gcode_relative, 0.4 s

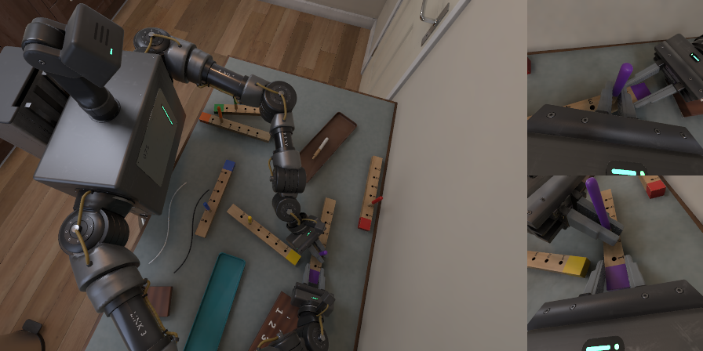R 609 -279 19, 17 81 -56, 98 -20 0, 34. L 625 -235 45, 64 -57 -51, -66 -75 0, 11. Base. Camera 421 -305 869, 0 36 -93, 99 10 4

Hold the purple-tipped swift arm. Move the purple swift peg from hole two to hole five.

T1 G91 G1 X-0.2 Y-1.0 Z-7.5 A-1.8 B0.5 C0.1 S0.0
T2 G91 G1 X0.3 Y0.9 Z3.9 A0.0 B0.0 C0.0 S0.4
